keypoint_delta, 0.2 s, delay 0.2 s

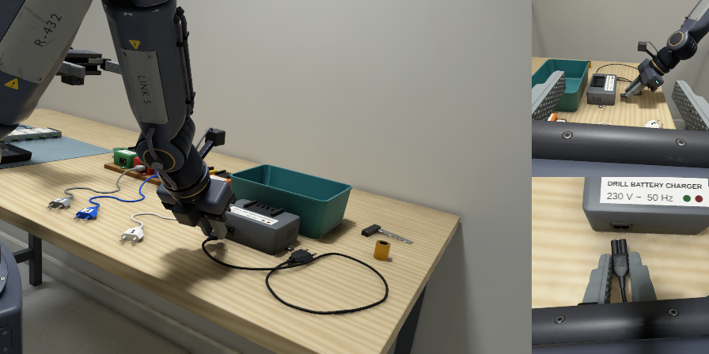R -54 297 717, 30 78 55, 91 -5 -42, 17. L -318 67 916, 87 7 -50, -50 3 -87, 110. Camera 332, 3 26 97, 99 -12 0

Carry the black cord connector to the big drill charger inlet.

R497504503525493498493497508 L500500500
